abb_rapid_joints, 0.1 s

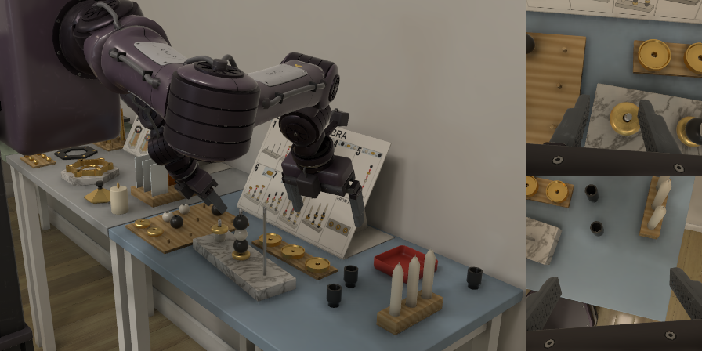R joints 116 104 -124 132 -61 -15 96, 393 -345 270, 41 13 -90, 29 -96 0, 110. L joints 68 39 -111 109 -32 -59 134, 467 103 121, 60 -1 -80, -3 -100 0, 48. Torso joints 918. Base. Camera -353 -1063 709, 60 72 -34, 77 -64 0
T_ROB_R: MoveAbsJ [115.8,104.3,-124.4,131.5,-61.1,-14.7,95.9], vmax, fine, tool0;
T_ROB_R: g_MoveTo 110.0;
T_ROB_L: MoveAbsJ [67.8,38.9,-111.2,109.2,-32.4,-58.5,134.4], vmax, fine, tool0;
T_ROB_L: g_MoveTo 48.4;
Set_torso [918.3];
Set_base [0.0,0.0,0.0];

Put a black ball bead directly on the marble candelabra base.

T_ROB_R: MoveAbsJ [115.8,104.5,-124.3,131.6,-61.1,-14.8,95.8], vmax, fine, tool0;
T_ROB_L: MoveAbsJ [70.0,42.7,-115.3,105.7,-25.3,-53.2,130.2], vmax, fine, tool0;
Set_base [0.1,-0.1,0.0];
